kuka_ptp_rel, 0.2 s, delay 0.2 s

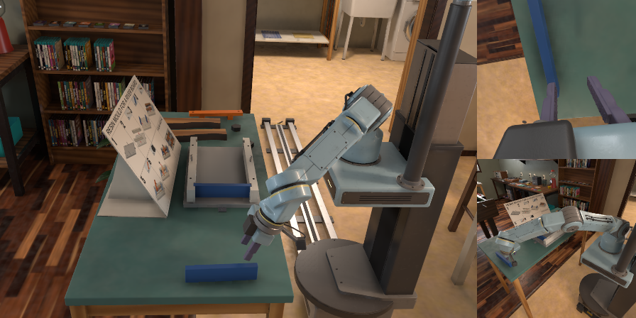R joints -72 64 -34 57 -1 59 32, 498 573 868, 39 1 -92, 5 -100 1, 44. Torso joints 478. Base. Camera 598 1338 1555, -7 -87 -49, -100 6 5

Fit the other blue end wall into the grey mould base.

PTP_REL {A1 0.35, A2 0.98, A3 -0.07, A4 -2.40, A5 -0.47, A6 1.65, A7 -0.03}
